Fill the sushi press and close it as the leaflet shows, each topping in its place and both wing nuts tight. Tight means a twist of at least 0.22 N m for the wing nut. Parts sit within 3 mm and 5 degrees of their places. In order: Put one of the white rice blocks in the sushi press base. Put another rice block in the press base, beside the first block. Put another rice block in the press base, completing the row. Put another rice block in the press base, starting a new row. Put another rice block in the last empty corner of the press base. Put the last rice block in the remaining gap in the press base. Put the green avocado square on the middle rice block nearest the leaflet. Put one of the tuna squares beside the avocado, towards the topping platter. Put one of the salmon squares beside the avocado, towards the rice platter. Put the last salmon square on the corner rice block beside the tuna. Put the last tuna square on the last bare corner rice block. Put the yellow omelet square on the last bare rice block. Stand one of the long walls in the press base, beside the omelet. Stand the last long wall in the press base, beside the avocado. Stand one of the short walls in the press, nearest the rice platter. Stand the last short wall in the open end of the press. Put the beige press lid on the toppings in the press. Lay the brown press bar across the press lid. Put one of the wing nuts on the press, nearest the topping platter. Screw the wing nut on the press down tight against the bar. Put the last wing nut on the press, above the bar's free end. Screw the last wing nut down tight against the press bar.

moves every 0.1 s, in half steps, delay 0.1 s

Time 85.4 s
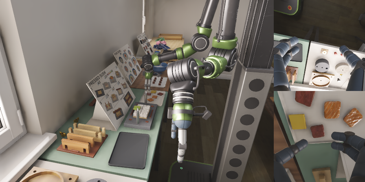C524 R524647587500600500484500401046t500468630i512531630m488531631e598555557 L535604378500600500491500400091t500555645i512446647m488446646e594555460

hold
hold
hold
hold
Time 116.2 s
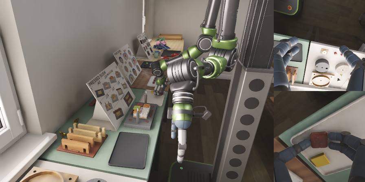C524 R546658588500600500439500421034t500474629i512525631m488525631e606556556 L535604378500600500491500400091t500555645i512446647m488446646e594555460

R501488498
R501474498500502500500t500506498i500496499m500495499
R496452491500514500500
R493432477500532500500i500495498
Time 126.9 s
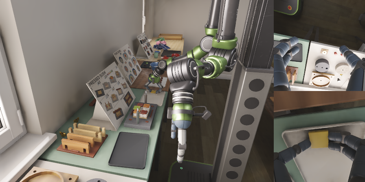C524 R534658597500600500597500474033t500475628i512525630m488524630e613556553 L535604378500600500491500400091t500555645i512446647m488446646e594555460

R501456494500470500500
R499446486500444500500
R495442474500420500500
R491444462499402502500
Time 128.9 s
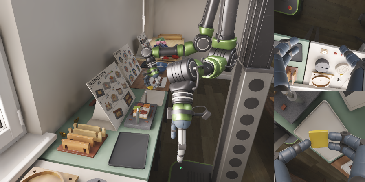C524 R526632556489599503425490565032t500475629i512524630m488524630e603556555 L535604378500600500491500400091t500555645i512446647m488446646e594555460

R494476433514386527500
R491474434514386523500
R491476434516386519500
R490476433518386513500
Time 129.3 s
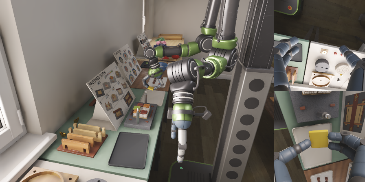C524 R524628545474597499404474508032t500475629i512524630m488524630e607556554 L535604378500600500491500400091t500555645i512446647m488446646e594555459

R490476433521388508500
R489474434522388502500
R487474433524388496500
R487474433523388489500
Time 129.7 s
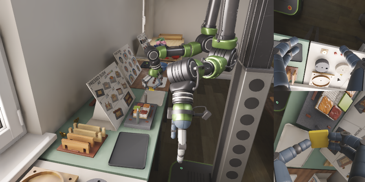C524 R522624535473596493419473447032t500475629i512524630m488524630e605556553 L535604378500600500491500400091t500555645i512446647m488446646e594555460

R487476433524388480500
R487476433526388473500
R487478433527388467500
R487482436524388472500
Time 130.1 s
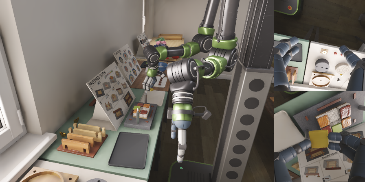C524 R520621524488599493464489407032t500475629i512524630m488524630e597555547 L535604378500600500491500400091t500555645i512446647m488446646e594555460

R490488440518388483500
R494500445510386492500
R495512450505384499500
R496528457502384501500
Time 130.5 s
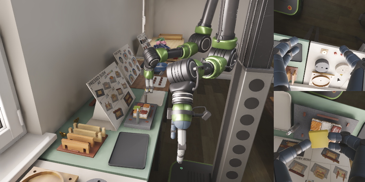C524 R518620514500600500525500403032t500475629i512524630m488524630e595554544 L535604377500600500491500400091t500555645i512446647m488446646e594555460

R495548466502384501500
R497572475500388500500
R498594485499392502500
R501598494499404502500
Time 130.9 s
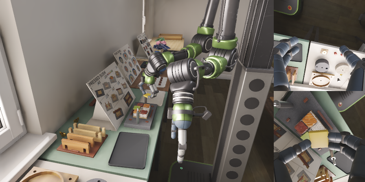C524 R517628508501600501577500437032t500475629i512524630m488524630e599555546 L535604378500600500491500400091t500555645i512446647m488446646e594555459

R503588499497422501500
R504564500496446502500
R503540502
R503522502
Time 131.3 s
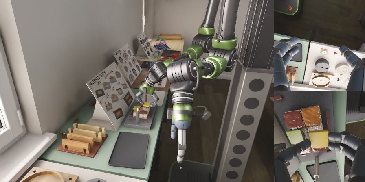C524 R517641508500600501596500473032t500475629i512524630m488524630e601555548 L535604378500600500491500400091t500555645i512446647m488446646e594555459

R503510502
hold
R503500502500500500500
hold
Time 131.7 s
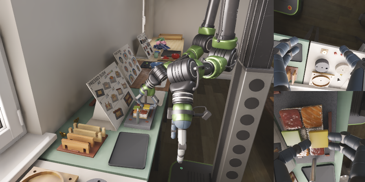C524 R517643508499600500597501476032t500475629i512524630m488524630e601555548 L535604377500600500491500400091t500555645i512446647m488446646e594555459

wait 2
R503500499
R504502500
R504508500
R504512500
R503516499498498499500
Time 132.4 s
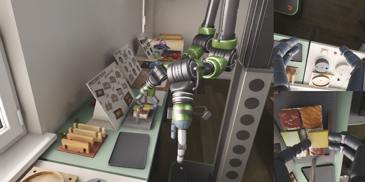C524 R517644508500600500597500476032t500475629i512524630m488524630e601555548 L535604378500600500491500400091t500555645i512446647m488446646e594555460

R503516499
R502512501
R502506501500500500500
hold
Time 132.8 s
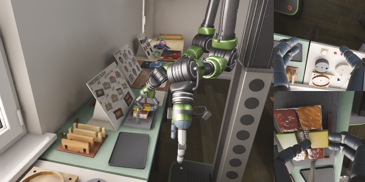C524 R517646508500600500597500477032t500475629i512524630m488524630e600555547 L535604378500600500491500400091t500555645i512446647m488446646e594555460

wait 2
Rt500502499i500498499m500498499
Rt500499500i500499500m500499500
Rt500498500i500502500m500502500
Rt500498500i500503500m500503500
